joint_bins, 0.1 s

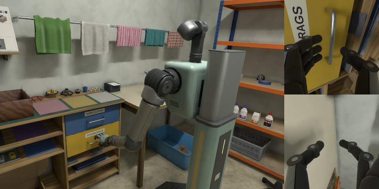R joints 15 14 4 116 -21 -60 28, 699 -284 889, 93 -1 -36, 36 -1 93, 31, tips 0 -25 145, 23 102 129, 0 24 147, -23 103 129. L joints 10 14 -31 62 18 -10 27, 671 230 484, 89 3 -45, -45 0 -89, 38, tips 0 27 144, 23 -28 147, 0 -28 146, -23 -28 147. Torso joints 573. Base. Camera -523 860 1286, 72 -63 -29, -65 -76 6

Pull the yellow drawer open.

128 128 128 128 128 128 128 63 128 128 128 128 128 128 128 128 128 128 128 128 130 127 128 122 129 134 128 69 128 124 128 128 131 128 128 130 128 128 131 128 128 128 128 128
